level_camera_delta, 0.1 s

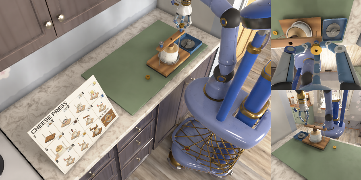R 281 971 1285, -1 100 -1, 97 1 25, 32, tips 0 -24 147, 22 8 147, -19 15 146. Base. Camera 1231, -1 78 62, 100 1 0

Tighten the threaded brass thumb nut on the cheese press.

R500500500500500500513t500494499i505506499m493501500 B500500500
